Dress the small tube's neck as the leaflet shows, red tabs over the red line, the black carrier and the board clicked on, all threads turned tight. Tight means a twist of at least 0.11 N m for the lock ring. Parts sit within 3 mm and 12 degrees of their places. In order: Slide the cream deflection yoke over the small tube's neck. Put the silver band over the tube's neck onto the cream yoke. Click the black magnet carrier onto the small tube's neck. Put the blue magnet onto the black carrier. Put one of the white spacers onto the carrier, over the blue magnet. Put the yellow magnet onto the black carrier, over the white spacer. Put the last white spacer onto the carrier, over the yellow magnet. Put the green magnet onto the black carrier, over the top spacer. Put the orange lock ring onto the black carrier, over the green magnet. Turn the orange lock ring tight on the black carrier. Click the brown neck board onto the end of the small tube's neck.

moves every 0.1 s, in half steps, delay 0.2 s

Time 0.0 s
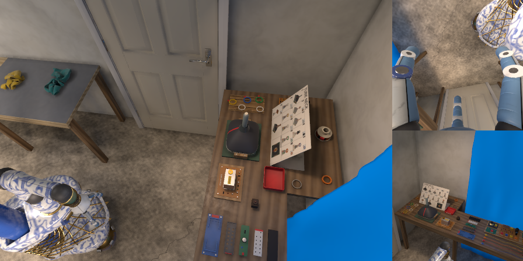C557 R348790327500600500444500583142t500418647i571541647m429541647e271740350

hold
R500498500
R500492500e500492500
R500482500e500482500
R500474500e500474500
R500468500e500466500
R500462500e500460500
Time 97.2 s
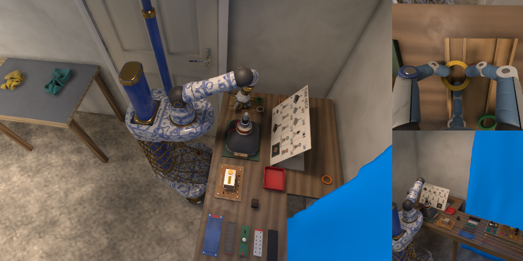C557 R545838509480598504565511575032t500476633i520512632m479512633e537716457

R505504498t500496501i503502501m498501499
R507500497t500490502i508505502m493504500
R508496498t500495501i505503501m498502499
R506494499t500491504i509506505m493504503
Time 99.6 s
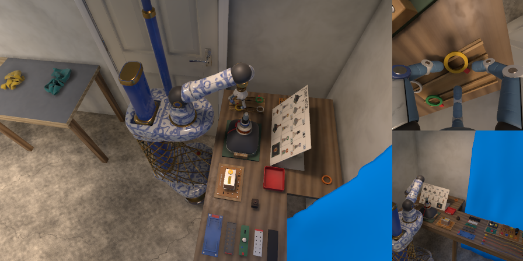C557 R546831508500600500468500595057t500464638i531518637m468518637e534708456

R498466496500556500500
R501466497498564501500
R501470497499566503500
R498474496501566502500
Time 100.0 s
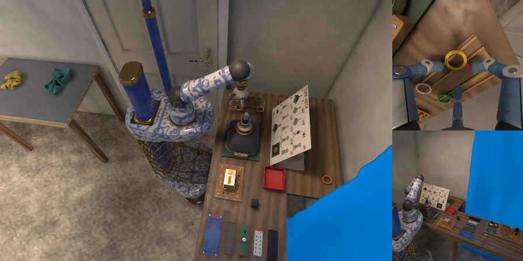C557 R546826508501600501494500600057t500464638i531518637m468518637e531702456

R498482496500566500500e484478509
R499486498498568501500e488482512
R499494498498568501500
R499498498500566500500
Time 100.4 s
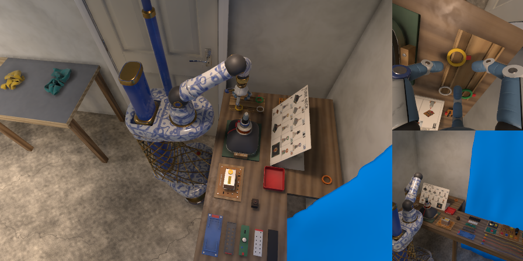C557 R546821507500600500542500591057t500464638i531518637m468518637e527696458

R500504500500566500500
R500510500500568500500
R499516498501568502500
R499522498501566502500
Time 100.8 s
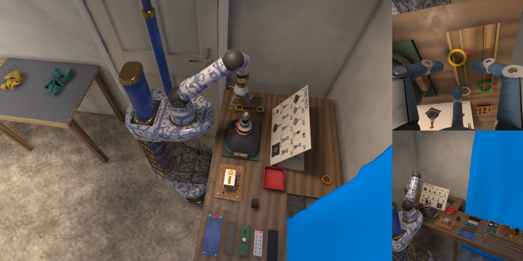C557 R546820507500600500581500559057t500464638i531518637m468518637e525693463

R499528498500566500500e503510530
R500532500498564501500
R500532500498560501500
R499530498500548500500
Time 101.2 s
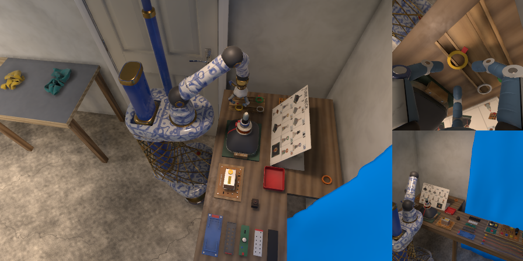C557 R546825507500600500599500512057t500464638i531518637m468518637e525694469

R499518498499528498500
hold
hold
hold
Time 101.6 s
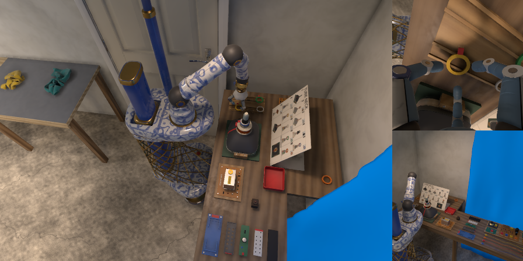C557 R546831507500600500597500477057t500464638i531518637m468518637e525697475

R500512500
R500524500
R501530502
R500532500503500501500
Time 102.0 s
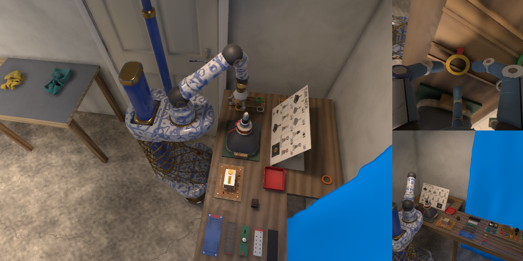C557 R546832507500600499597500477057t500464638i531518637m468518637e526697476

R500530500
R502526499
R500514500
hold
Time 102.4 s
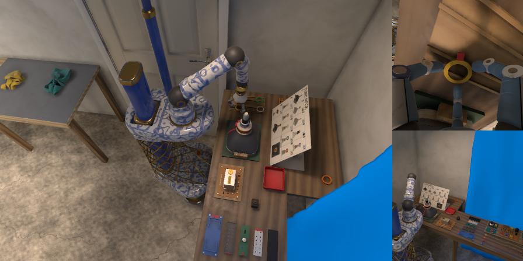C557 R546839507500600500597501477057t500464638i531518637m468518637e528702478

hold
R500500500t500502498i497499497m503498497
Rt500505495i495497495m505497495
Rm505497496
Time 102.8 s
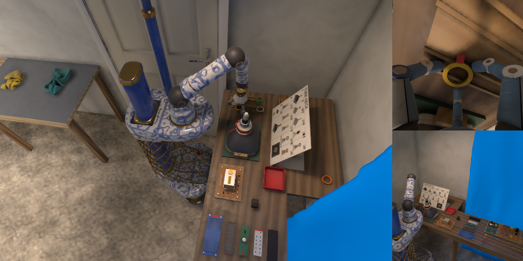C557 R546841507500600500597500477057t500464637i531518637m468518637e529704479

Ri496498498m504498498
Rt500500502i498499500m502499500
Rt500502502i495497499m505497499
R500496500t500505501i493496497m508496497
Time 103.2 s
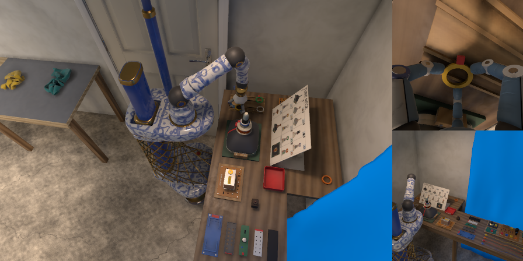C557 R547841507500600501597500477050t500467633i528516633m472516633e529704479

R500484500i493496497
R500472500
R499466498m506496498
R501468497i493497498
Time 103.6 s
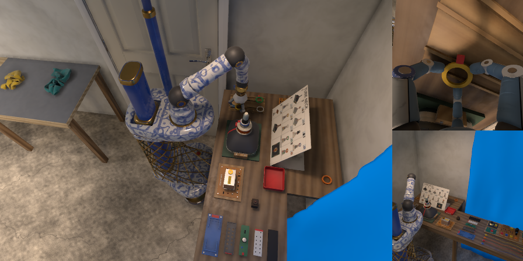C557 R547839507500600501597500477048t500467636i528516633m473516633e528703478

R500480500t500505498
hold
hold
hold
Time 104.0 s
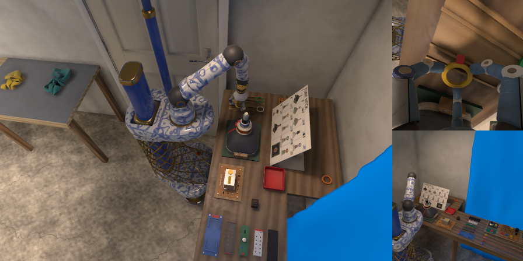C557 R547833507500600501597500477048t500467636i527516634m472515634e526698476

R499466498500488500500
R501430497498478501500e483460453
R501406493499472503500i495496498m507497498e475450437
R501400488500468504500
R501394484500466504500
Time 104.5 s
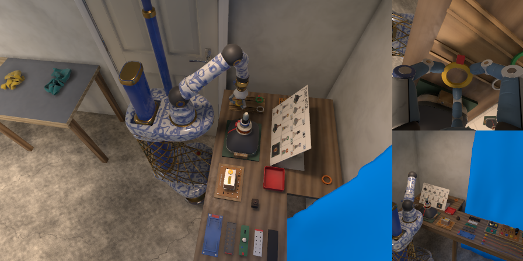C557 R547826507500600500599500485048t500467636i527516634m472515634e524694471

R502394479501466506500
R500396471501464506500
R500398462502462505500
R500404452502460505500
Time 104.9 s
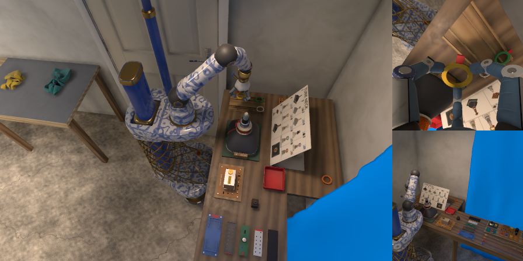C557 R547804503497600500600503509048t500467636i528515634m473516634e516682458

R500412443501462506500e447470447
R501418431501462506500e445474448
R501426420502462505500e443476453
R499440410502464505500e446480459
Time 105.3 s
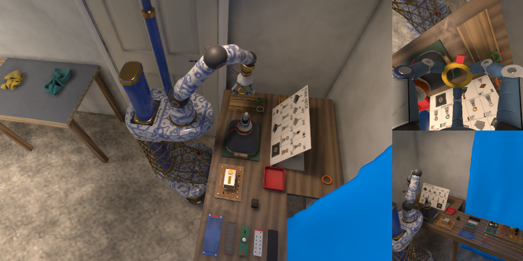C557 R546783494494600500593506537048t500467636i528515634m473516634e504674446

R500452403502466505500e451486461
R501462401502466505500t500506497i494497499e457490463
R499468397502466505500e461494463
R500476394502464505500e468500460
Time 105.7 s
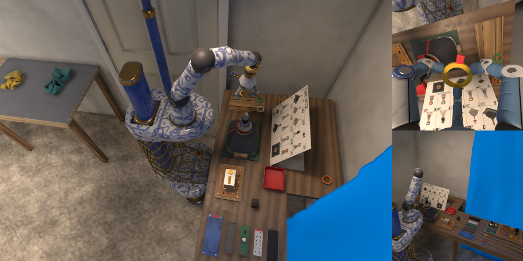C557 R546770475490600500579508560048t500467636i528515634m473516634e491669437

R499488397502462505500e478508457
R499510417502464505500e495516456
R500532443502468504500e511522457
R502552471501480502500
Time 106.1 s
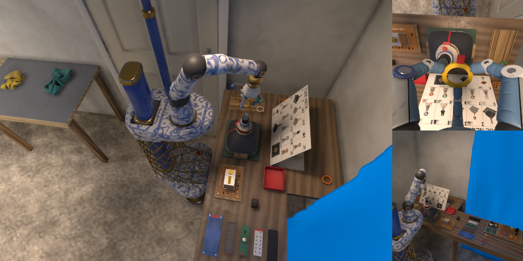C557 R545765453487599500560508580048t500468635i528516635m473516634e484669428

R500562491
R500562500
R501552502500500500500
R498530501
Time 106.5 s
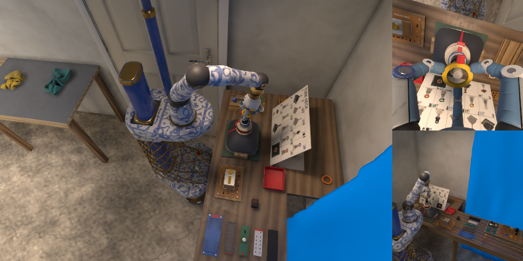C557 R545775445485599499547508588048t500468635i528516635m473516634e488674421

R498510501
R500500500
hold
hold
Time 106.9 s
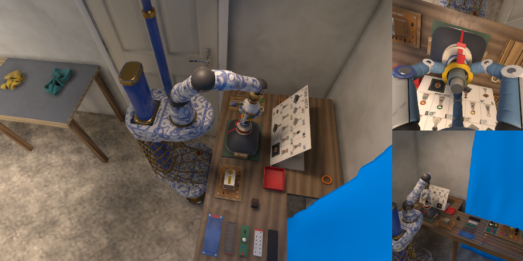C557 R545782445485599499547508588048t500468635i528516635m473516634e492676419

Ri493496497m505496498
hold
R499502498502500499500
R499504498504500500500
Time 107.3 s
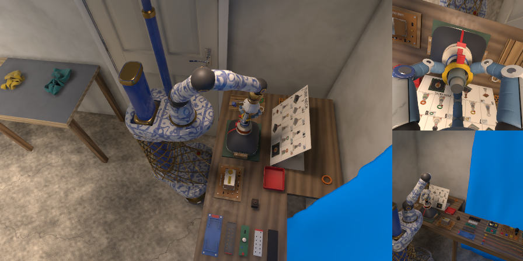C557 R545782445485599499547508588048t500468635i528516635m473516634e492676419

R499506498
hold
R498504501
R496502500
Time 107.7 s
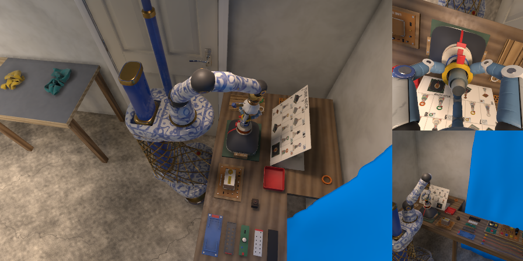C557 R545783445485599501547506588048t500468635i527516635m472516634e492677418

R496504500
R498504501
R500506500501500497500
R500506500499500494500
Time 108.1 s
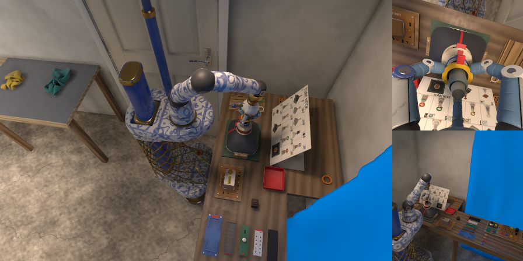C557 R545784445485599501547506588048t500468635i527516635m472516634e492677418

R500508500499500494500
R500508500499500494500
R500510500499500494500
R498510501499500494500
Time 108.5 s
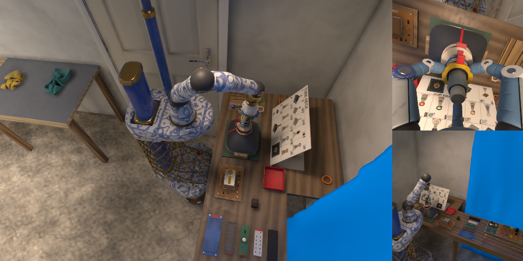C557 R545785445488599501547505588048t500468635i527516635m472516634e491677418

R500510500499500494500
R500510500
R500510500500500496500
R500510500499500494500
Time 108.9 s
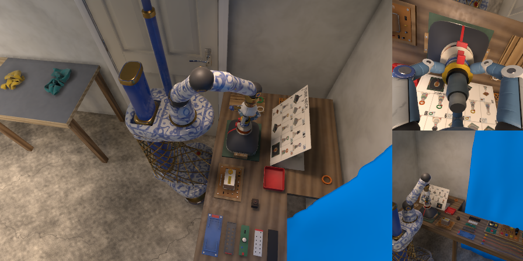C557 R545788445493600500547503588048t500468635i527516635m472516634e490676419

R500510500499500494500
R498508501499500494500t500505497i496496498m505498499
R500506500t500501500i498499500m502499500
Rt500499501i500500501m500500501
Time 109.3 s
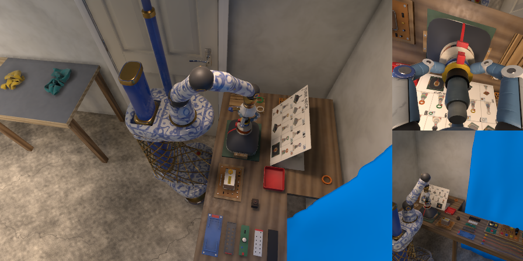C557 R545790445497600500547501588048t500468635i527516635m472516634e490676419

Ri501501502m499500501
Rt500498502i501501502m498501502
Rt500499502
hold
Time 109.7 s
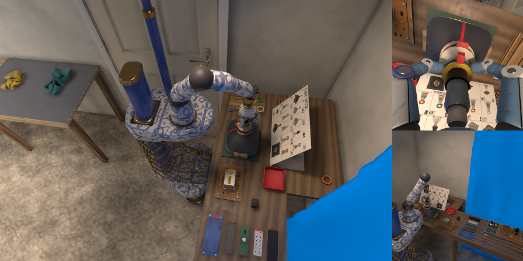C557 R545791445498600500547501588051t500466636i529517636m471517636e490675419

Rt500499500
Ri501500500
Rm499500500
Ri502500500
R500494500m499501500
R500474500
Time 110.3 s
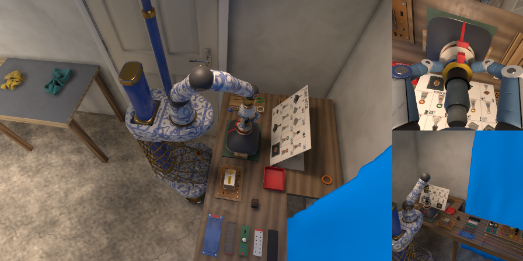C557 R545791445498600500547501588054t500465638i530518637m470517637e490675419

R500448500e468484508
R500428500e457478513
R499416498e453474522
R500408500e453472528
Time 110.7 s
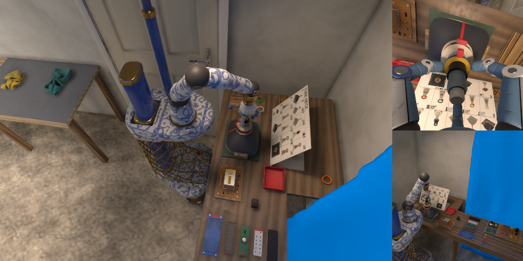C557 R545783445498600500547501588055t500465638i531518637m469518637e486673421

R505410506t500501498i498499498m502499498e461476529
R514426522t500503498i497499499m503498499e485486525
R525450541t500501498i499500498m501499498e512498517
R539488561500500500500t500501500i498499500m502498500e546512505
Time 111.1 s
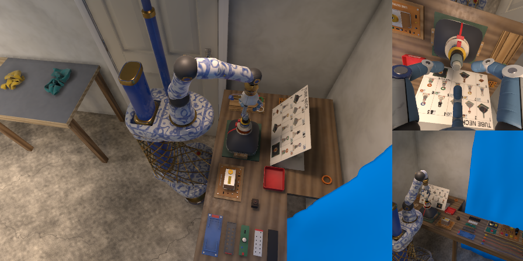C557 R546764446499600500547501588054t500465637i530517636m470518636e476667426

R548522575t500503499i495497498m505497498e574524499
R550546580t500500499i500500499m500500499e589532501
R547558578e591538507
R545566574t500498500m497502500
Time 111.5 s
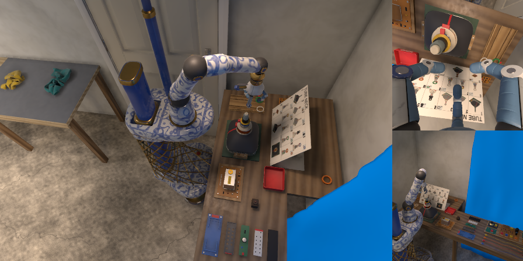C557 R555764459498600500547501588047t500468635i527515635m473515635e485669428

R546570571501500497500
R543572570
R540574568
R541576565
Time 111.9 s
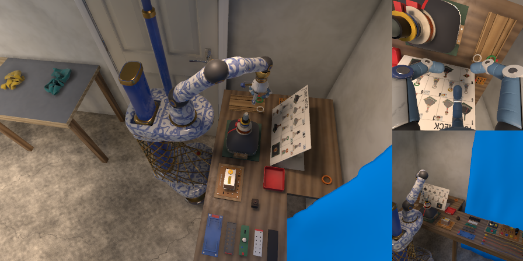C557 R564778475498600499547502588051t500466635i529517635m471517634e505679431

R539578561
R538584559e563564537
R535586557e559570537
R531590549503500497500
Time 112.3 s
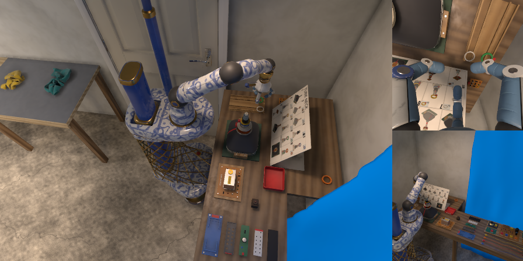C557 R573795489498600499547502588052t500466635i529517635m471517634e521691440

R528596542
R521600532
R515600524
R508582512
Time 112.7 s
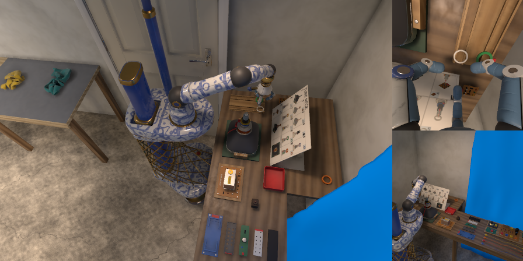C557 R579815499499600500547501588052t500466635i529517635m471517634e533706449

R503560503
R502532499
hold
R499500498
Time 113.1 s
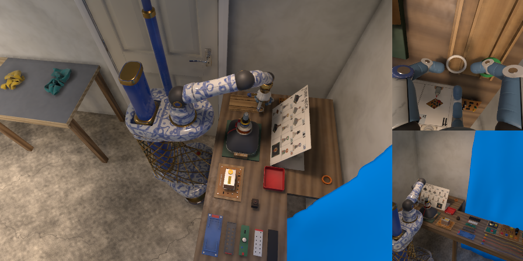C557 R581831502499600500547501588052t500466635i529517635m471517634e538718454

hold
hold
hold
R499512498499504498500e504510498
R501524497499508498500
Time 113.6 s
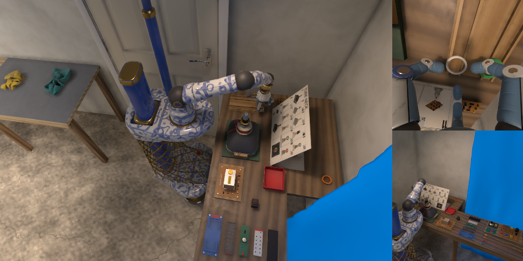C557 R581832502500600500547500588052t500466635i529517635m471517634e538719454

R501532497500508500500
R499534498500506500500
R500532500
R500526500
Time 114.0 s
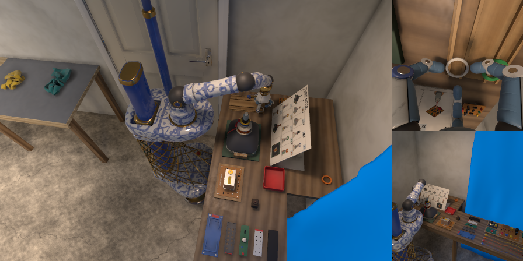C557 R581836501500600500551500586052t500466635i529517635m471517634e539722455

R500516500
hold
Rm500500501
Rt500504498i498499498m501500500
